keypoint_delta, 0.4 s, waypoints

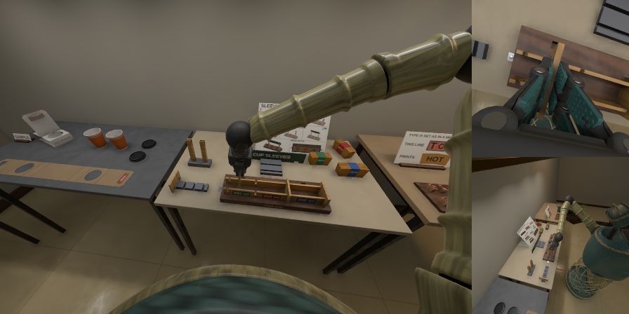R 19 475 461, 3 95 32, 99 1 -12, 7. Base. Camera 1443, 0 66 75, 100 0 0

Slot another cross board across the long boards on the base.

R569514490509500499495500501 B500500500
